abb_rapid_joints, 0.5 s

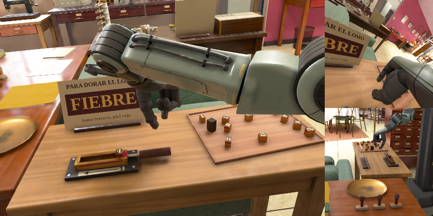R joints -52 29 70 -40 -102 88, 541 365 866, 2 -5 -100, 71 -70 5, 14, tips 19 33 148, 20 79 150, 8 52 89, -13 48 79. Torso joints 696. Camera -24 452 1213, 86 -15 -49, -21 -98 -7
MoveAbsJ [-51.6,28.8,70.2,-40.5,-101.9,88.5], vmax, fine, tool0;
g_MoveTo 13.9;
Set_thumb [18.9,32.7,148.4];
Set_index [20.2,79.2,150.3];
Set_middle [7.9,52.2,88.6];
Set_ring [-13.5,48.3,79.3];
Set_torso [696.3];

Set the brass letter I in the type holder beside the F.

MoveAbsJ [-41.2,27.0,69.1,-40.7,-105.5,116.8], vmax, fine, tool0;
g_MoveTo 13.6;
Set_thumb [19.1,32.9,148.4];
Set_index [20.0,78.5,150.2];
Set_middle [7.4,52.3,89.4];
Set_ring [-13.5,48.2,79.5];
